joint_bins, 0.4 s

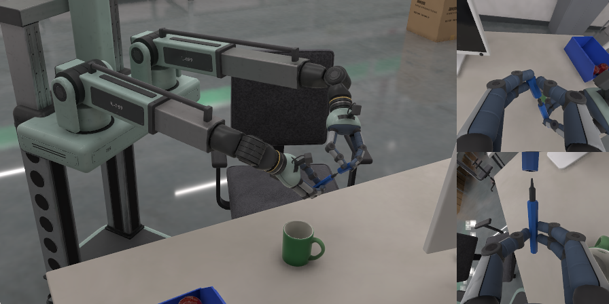R joints 4 87 152 50 -61 49, 740 -58 179, 49 63 -59, 49 -77 -41, 7, tips 0 -11 145, 12 13 146, -12 13 146. L joints -5 94 241 46 -63 40, 815 -55 267, 44 -69 -58, -76 -63 17, 5, tips 0 13 145, 12 -6 146, -12 -12 146. Torso joints 608. Camera 1134 -1211 975, -43 75 -50, 86 51 1

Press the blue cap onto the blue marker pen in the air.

128 128 128 128 128 128 0 128 128 128 128 128 128 128 128 128 128 124 117 130 134 121 0 128 128 128 128 128 128 128 128 128 128
